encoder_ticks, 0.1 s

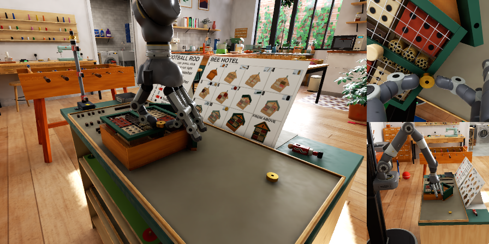R joints -4 31 3 123 -11 29 68, 497 52 108, 0 0 -100, 42 -91 0, 26, tips 0 -27 157, 30 105 172, 0 23 160, -30 106 171. Torso joints 767. Camera 186 -328 309, 67 65 -36, 69 -72 0
1997,2404,2078,3451,1926,2383,2816,26,0,-27,157,30,105,172,0,23,160,-30,106,171,767

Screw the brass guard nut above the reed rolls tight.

2016,2404,2099,3452,1900,2383,2740,16,0,-23,157,30,125,157,0,18,160,-30,125,157,767
